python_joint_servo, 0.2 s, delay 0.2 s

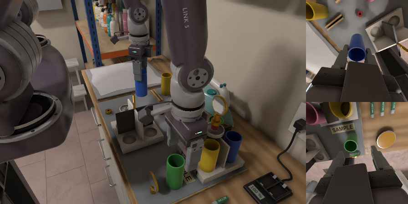R joints 14 23 32 113 1 12 -15, 355 -259 1048, 0 1 -100, 0 -100 -1, 75. L joints -11 43 -4 124 -2 17 -29, 403 123 1069, 0 1 -100, -67 -75 -1, 47. Torso joints 899. Base. Camera 152 -543 1439, 34 74 -58, 91 -42 -1
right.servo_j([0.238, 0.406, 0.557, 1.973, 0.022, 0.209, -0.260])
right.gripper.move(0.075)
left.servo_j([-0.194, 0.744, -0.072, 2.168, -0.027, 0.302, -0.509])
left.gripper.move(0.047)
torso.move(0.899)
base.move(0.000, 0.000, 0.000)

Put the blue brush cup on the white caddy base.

right.servo_j([0.238, 0.406, 0.557, 1.973, 0.025, 0.208, -0.263])
left.servo_j([-0.438, 0.648, -0.112, 2.144, 0.000, 0.469, -0.319])
left.gripper.move(0.037)
